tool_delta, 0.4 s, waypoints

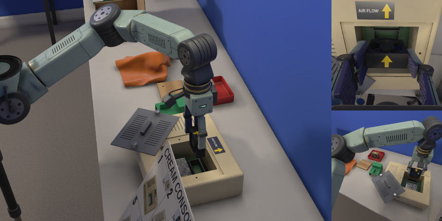R 51 775 929, 0 100 0, 26 0 -96, 59. Camera 1706, -2 60 80, 100 4 0

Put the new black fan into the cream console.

R499499527498503500491
